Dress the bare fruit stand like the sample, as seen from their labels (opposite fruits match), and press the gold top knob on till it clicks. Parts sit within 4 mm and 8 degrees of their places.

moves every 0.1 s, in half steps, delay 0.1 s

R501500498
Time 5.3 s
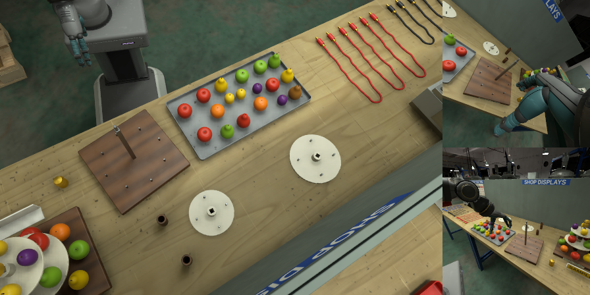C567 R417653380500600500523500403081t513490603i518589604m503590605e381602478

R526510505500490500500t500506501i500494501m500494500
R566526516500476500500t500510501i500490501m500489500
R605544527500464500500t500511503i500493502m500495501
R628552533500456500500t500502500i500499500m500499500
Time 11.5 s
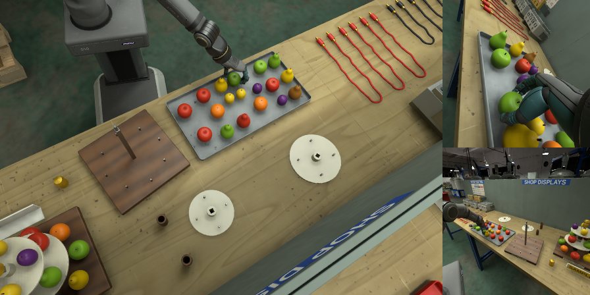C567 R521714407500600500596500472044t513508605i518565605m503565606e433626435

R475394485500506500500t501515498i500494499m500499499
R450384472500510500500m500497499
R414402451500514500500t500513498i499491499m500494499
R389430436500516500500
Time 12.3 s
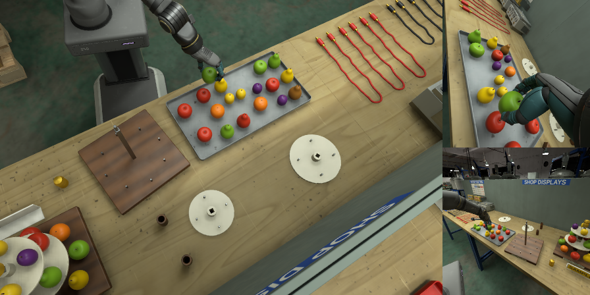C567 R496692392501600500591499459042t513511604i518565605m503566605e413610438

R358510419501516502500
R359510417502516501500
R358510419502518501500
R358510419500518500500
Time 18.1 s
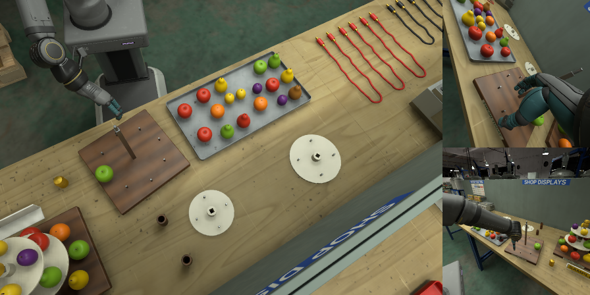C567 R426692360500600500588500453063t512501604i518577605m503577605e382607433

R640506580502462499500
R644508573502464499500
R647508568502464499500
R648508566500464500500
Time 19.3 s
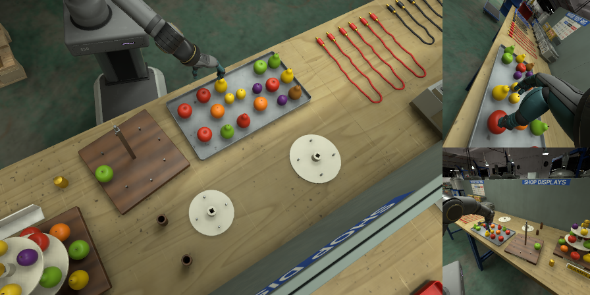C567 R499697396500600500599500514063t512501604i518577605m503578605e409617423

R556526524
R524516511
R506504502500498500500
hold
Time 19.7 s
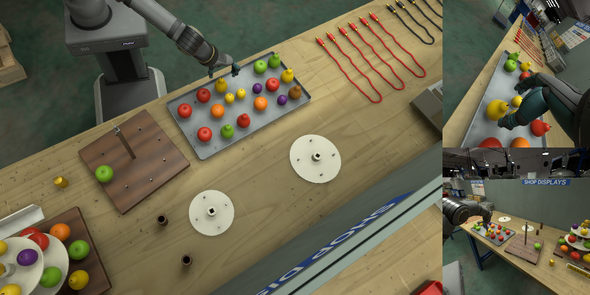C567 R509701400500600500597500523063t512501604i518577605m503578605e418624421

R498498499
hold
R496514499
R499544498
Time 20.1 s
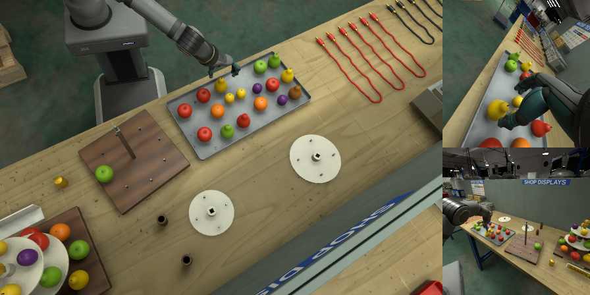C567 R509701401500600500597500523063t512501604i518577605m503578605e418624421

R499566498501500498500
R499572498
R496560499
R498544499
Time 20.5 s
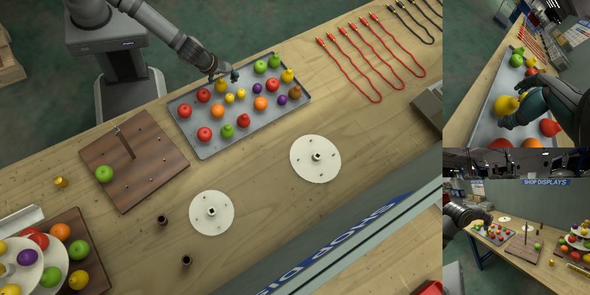C567 R509711400500600500597500523063t512501604i518577605m503578605e419628418

R498526499
hold
hold
hold
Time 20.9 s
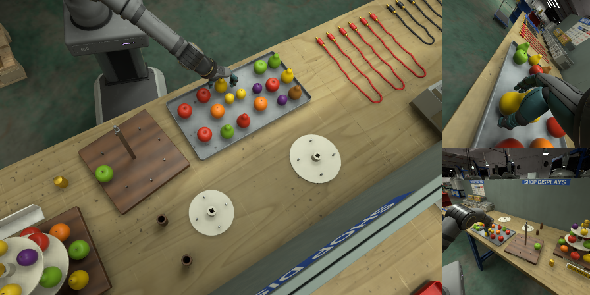C567 R509716400500600500597500523063t512501604i518577605m503578605e420631417

hold
hold
hold
R496498499
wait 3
Rt500503500i500497500m500497500
R498500499t500509500i500492500m500492500
Rt500512500i500488500m500488500
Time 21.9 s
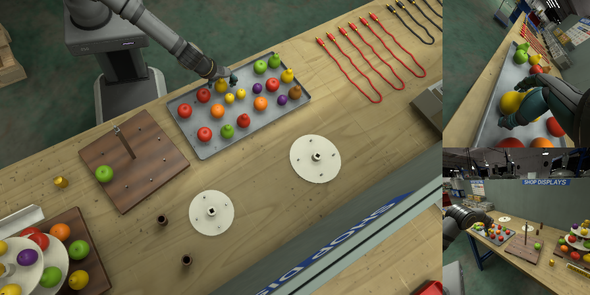C567 R509716400500600500597500523061t512503604i518576605m503576605e420631417

Rt500512500i500488500m500488500
Rt500511500i500488500m500488500
R498494499t500499500i500499500m500499500
R498468499t501505499i500499499
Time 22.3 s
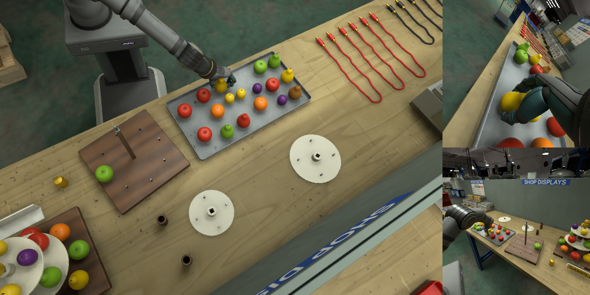C567 R509716400500600500597500523042t512511605i518564606m503565606e420631417

R493438496t501511499i500497499m501499499
R468414481500506500500t501514498i500494499m501497498e470446527
R437410464500512500500t500511499
R403430444500516500500t500512498i499491499m500493499
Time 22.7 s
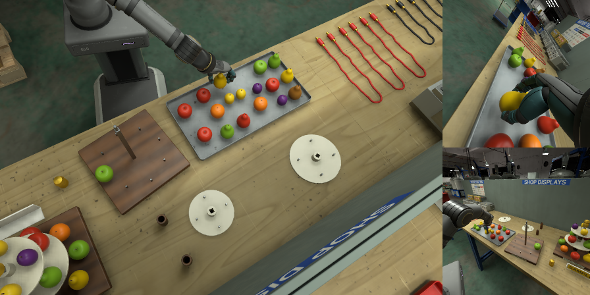C567 R506706399500600500598500522041t513513604i518566605m504567605e418627419

R382456432500520500500
R371482427499520502500m500494499
R366496423501520502500
R366502423502520501500
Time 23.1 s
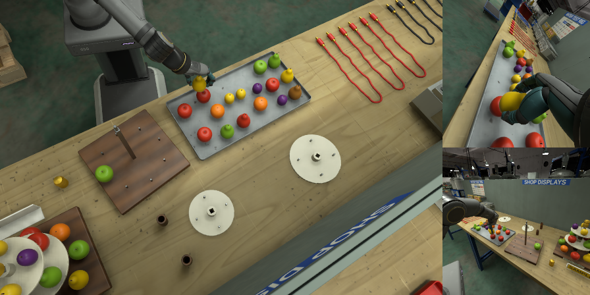C567 R487699388501600500599499511041t513512604i517565605m503566605e405617421

R364504423502520501500
R366504423500522500500
R366504423499520502500
R366504423499522502500
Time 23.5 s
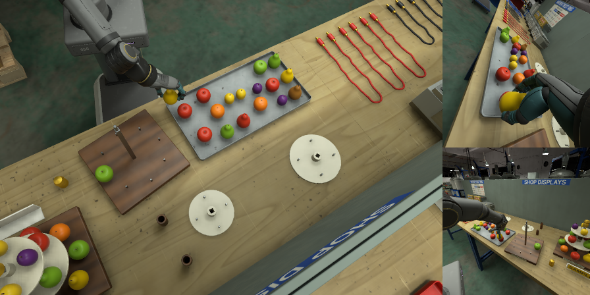C567 R465700375501600500600499498041t513512604i517565605m503565605e393614422

R366504423499520502500
R368504422500520500500
R371504419500520500500
R375504411500522500500
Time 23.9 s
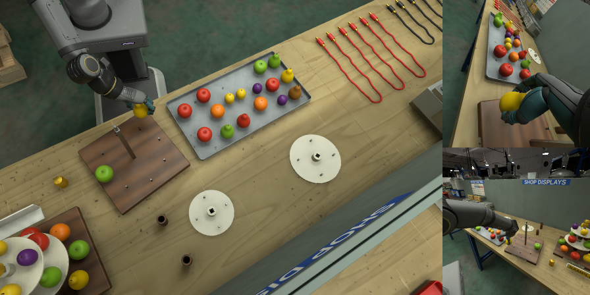C567 R442701362500600500599499487041t513512604i517565605m503565605e384614422

R381504405500522500500
R395504392500522500500
R413506387500520500500
R436518395499518502500
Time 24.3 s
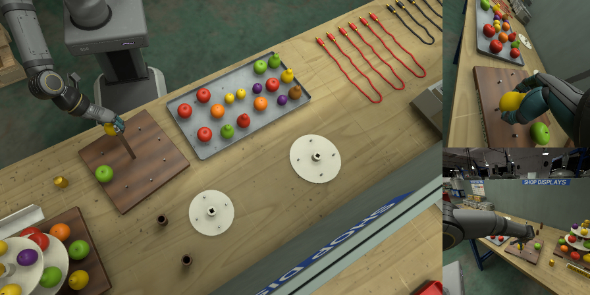C567 R423701345501600500597499474041t513512604i517564605m503565605e378619417

R458528413499514502500
R478526446499510502500
hold
hold
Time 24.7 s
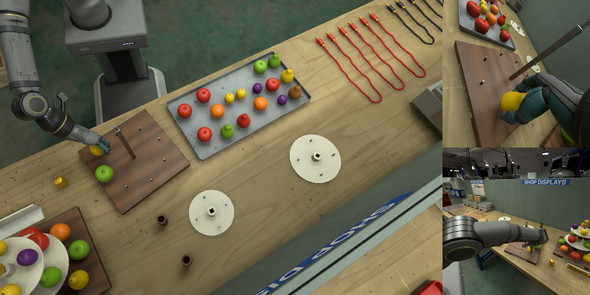C567 R416705332500600501594500467041t513512604i517564605m503565605e377629409

hold
R500500500
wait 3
R502500501
hold
hold
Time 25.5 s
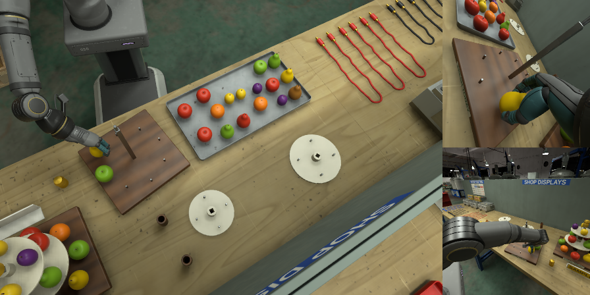C567 R416705331500600500594500466041t513512604i517564605m503565605e377629408

hold
hold
R500504500504500501500
R501508498506500502500
R502516499
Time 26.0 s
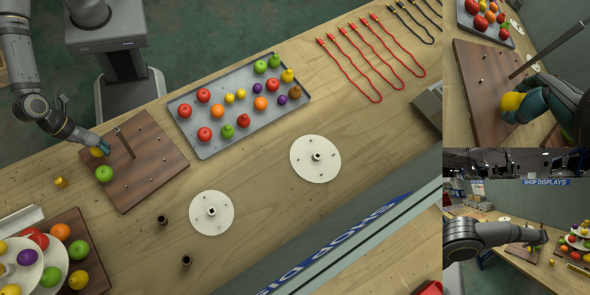C567 R416706331500600501594501466041t513512604i517564605m503565605e377629408

R501520498
R500522500
R500520500
R500516500
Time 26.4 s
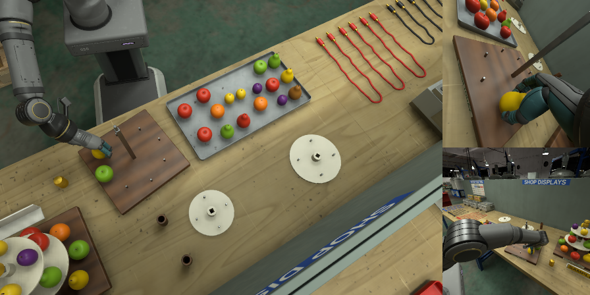C567 R416709331499600503594502466041t513512604i517564605m503565605e378632407

R500514500
hold
hold
hold
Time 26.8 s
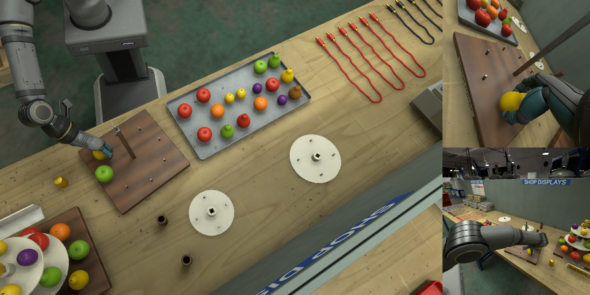C567 R416711331499600502594502466041t513512604i517564605m503565605e378633406

Rt500507500i500496500m500498500
R500500500t501500500i500500501m500500501
Rt500499500i500501500m500501500
Rt500499500i500502500m500502500
Rt500498500
R498496499t500497500i500503500m500503500
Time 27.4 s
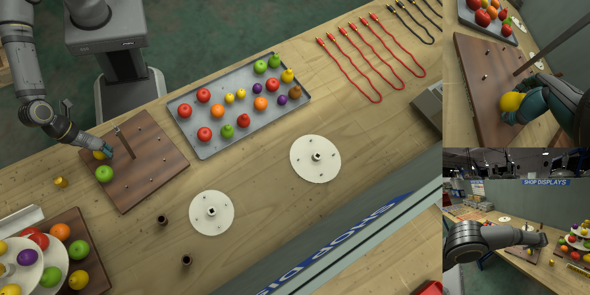C567 R417711331499600502594502466044t513509604i518566606m503567605e378633406

R500474500t500492500i500509500m500508500
R503450505t500491500i500511500m500511500
R515440537
R532446573t500497500
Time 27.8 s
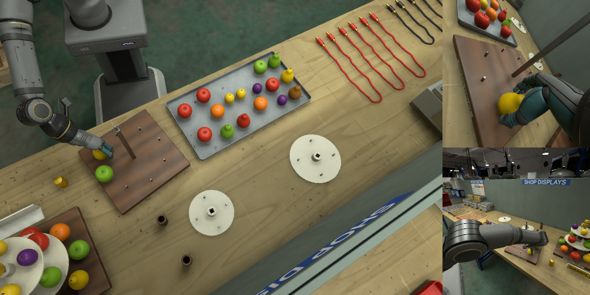C567 R417708331499600503594502466059t513503605i518574606m503574606e378631407

R555462600501498498500
R576478608500496500500
R597488600500496500500
R612492589500496500500i500501500
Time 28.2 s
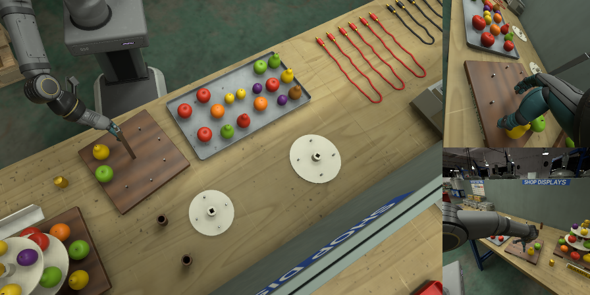C567 R424701345500600502594501467066t513500605i518578606m503579605e379619417

R622492575
R629492567499496498500
R633492560
R634490556498496499500
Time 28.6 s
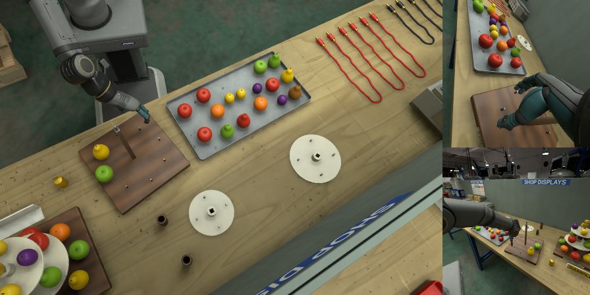C567 R444699359499600501595501469066t513500605i518579606m503579605e386613423

R635490552
R630494549498496499500
R610508543
R586520534
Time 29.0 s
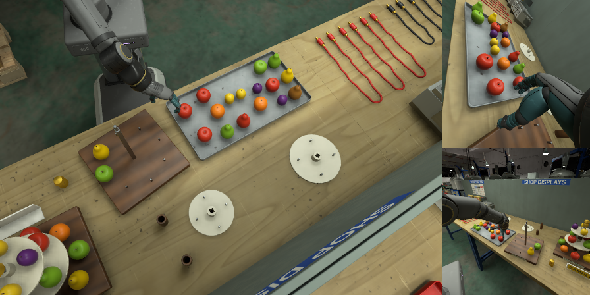C567 R467698368499600501596501471066t513500605i518579606m503579605e396613424

R550520520
R525512509
hold
hold
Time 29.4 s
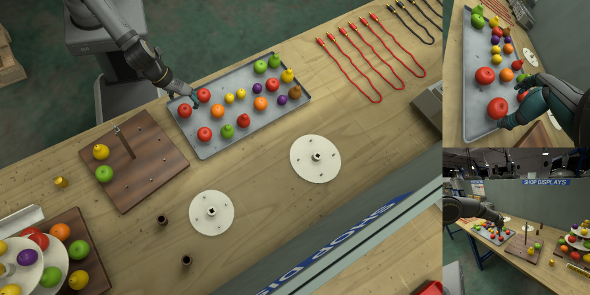C567 R478701372500600500596500471066t513500605i518579606m503579605e402615423

hold
hold
R496524499
R496548501
R496564501
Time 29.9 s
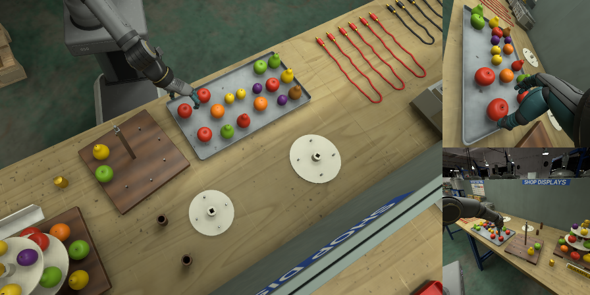C567 R478702373500600500596500471066t513500605i518579606m503579605e402615422

R496562499
R496548499
R498534499
R498518499
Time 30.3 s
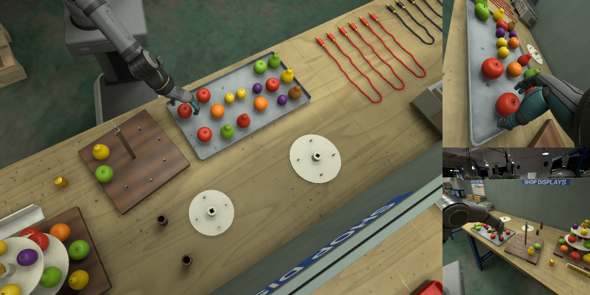C567 R478712373500600500596500471066t513500605i518579606m503579605e403620418

R500508500
hold
hold
hold
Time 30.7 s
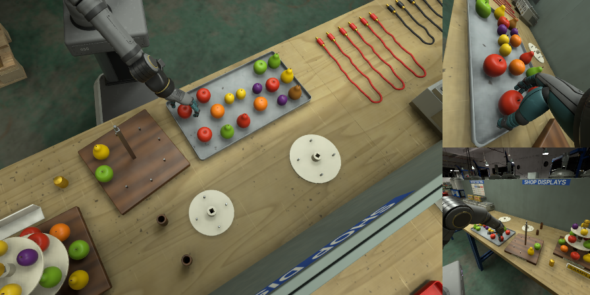C567 R478715373500600500596500471066t513500605i518579606m503579605e403621417

R498500499t500502500i500499500m500497500
Rt500508500i500493500m500492500
Rt500512500i500490500m500488500
Rt500511500i500490500m500488500
Rt500511500i500490500m500488500
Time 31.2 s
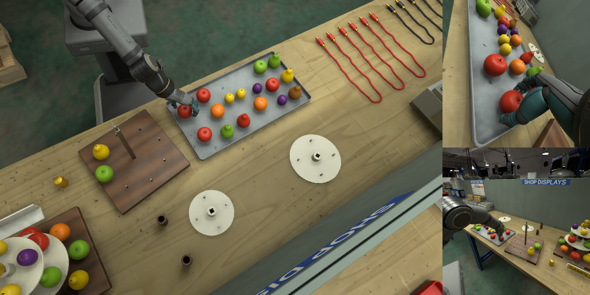C567 R478715373500600500596500471049t513508605i518571606m503570606e403621416

R498494499t500498500i500489500m500496500
R498468499t500500499i500499500m500499500
R490442497500498500500t500507499i500500499m500499499
R455430483500494500500t501514499i500499499m500498499
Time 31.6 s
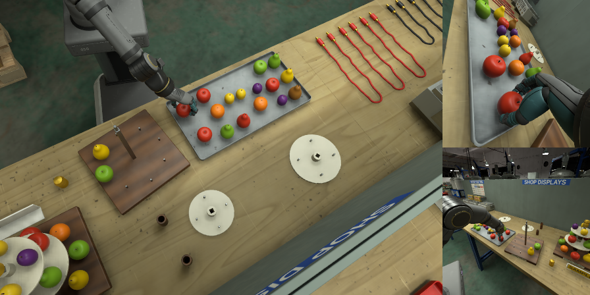C567 R478713373500600500596500471045t513507604i518565606m503565606e403620417

R412438467500488500500t501515499i500495499m500496499e441472517
R374458453500482500500t500512499i499493499e424482506
R357476446501478498500t500512499i499491499m501493499
R350486444501478498500
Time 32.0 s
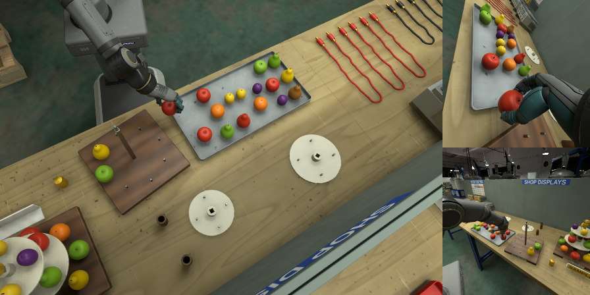C567 R464703367500600500598500478043t513511604i518567605m503567606e395615420

R346490441500478500500m501493498
R349490437500478500500
R358494436502476501500
R383508434502480501500
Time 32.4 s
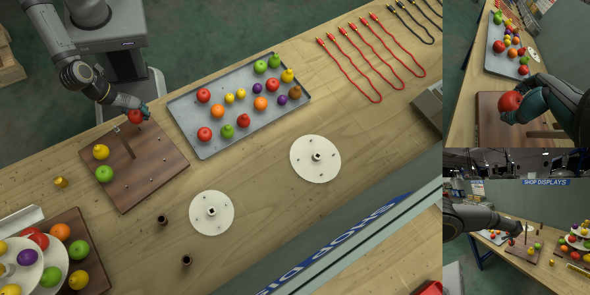C567 R439701357501600499600499491043t513510605i518566605m503565605e382617419

R413522440501482502500
R449524459
hold
hold
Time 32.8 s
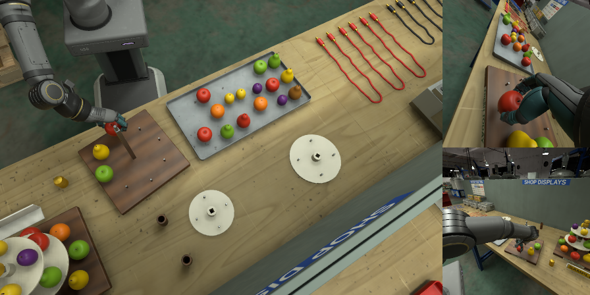C567 R425704348500600500600500501043t513510605i518565605m503565605e376624413

hold
hold
R500502500496500501500
R502508501493500502500
R502514501
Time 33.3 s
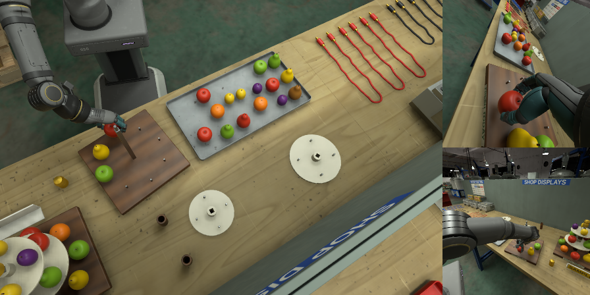C567 R424704348500600500600500501043t513510605i518565605m503565605e376625412

R502518501
R500522500
R500520500
R498518499
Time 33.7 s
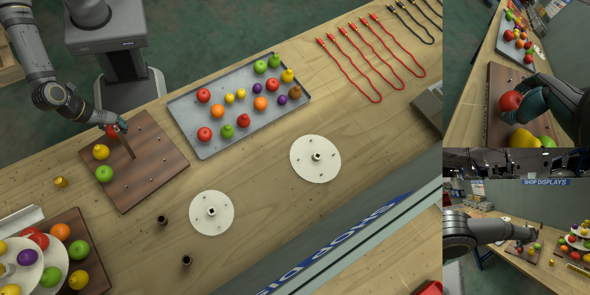C567 R425707348499600497600501501043t513510605i518566605m503565605e376625412

R500514500
R498510499
Rt500514498i500493499m500495499
hold
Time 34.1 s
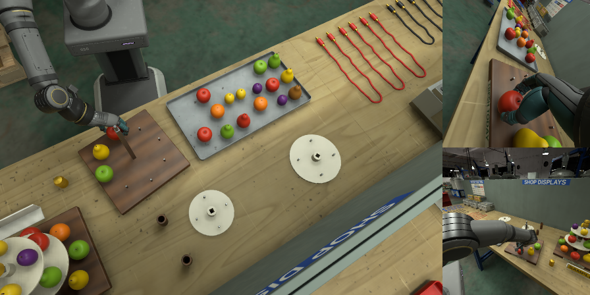C567 R425710348499600497600501501043t513510605i518566605m503565605e376626411

hold
R500500500
Rt500510499i500495499m500496499
R500498500t500503500i500498500m500498500
Rt500499500i500501500m500501500
Rt500499500i500501500m500501500
Rt500498500i500502500m500502500
Rt500498500i500503500m500503500
R500494500t500495500i500506500m500506500
R500472500t500491500i500510500m500510500
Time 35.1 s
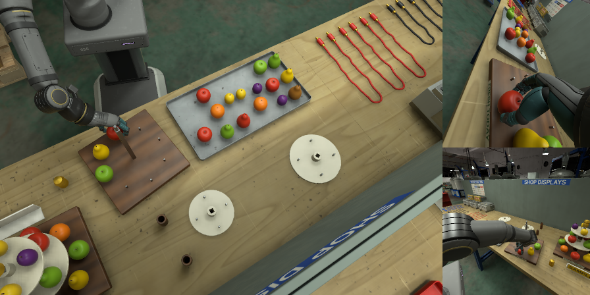C567 R425710348499600497600501501048t513508605i518568605m503568605e376626411

R503448505500502500500t500493500m501509500
R519436522502510499500
R537440537505516497500
R536460535505516497500
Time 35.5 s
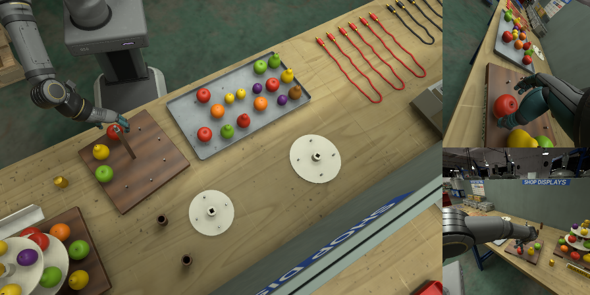C567 R425703349499600497600501499065t513500605i518578605m503578605e376622414

hold
R507494506502504499500
R499498502
hold
